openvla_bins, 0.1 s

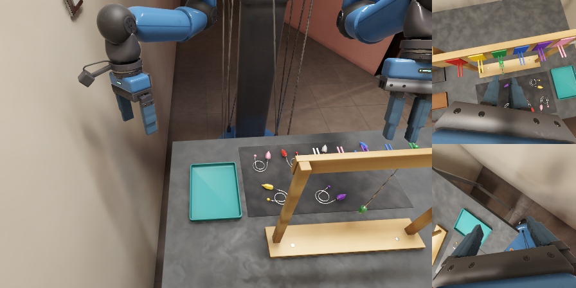R -193 -56 651, 3 83 56, -72 -37 59, 94. L 325 -20 460, -3 93 35, -95 -14 28, 24. Camera 617, -3 -65 -76

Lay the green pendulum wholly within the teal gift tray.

128 128 128 128 128 128 255 129 136 130 127 129 128 64
